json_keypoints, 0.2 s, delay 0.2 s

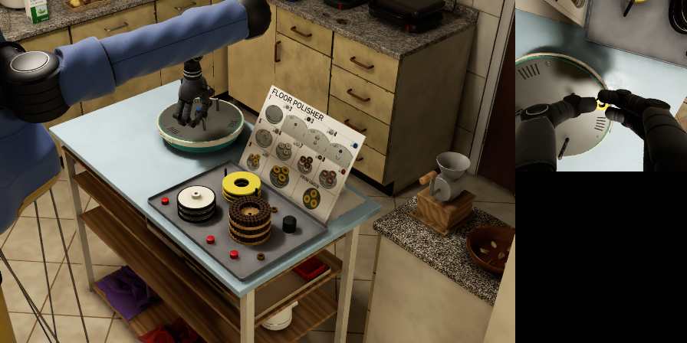R 784 -163 144, -1 0 -100, -99 16 1, 6, tips 0 -17 159, 15 4 158, -15 17 161. Base. Camera -885 -1337 1393, 71 40 -58, 49 -87 1
{"arm": {"points": [785.5, -162.8, 264.3, 796.8, -164.6, 144.2, 771.5, -160.4, 144.5], "thumb": [0.0, -17.4, 158.6], "index": [15.2, 4.1, 158.0], "middle": [-15.2, 17.3, 160.5]}, "base": [0.0, 0.0, 0.000]}

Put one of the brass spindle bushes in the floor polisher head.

{"arm": {"points": [848.5, -82.6, 287.2, 857.5, -84.3, 167.1, 837.9, -80.5, 167.2], "thumb": [0.0, -12.8, 155.9], "index": [15.2, 3.6, 158.0], "middle": [-15.2, 11.7, 157.9]}}
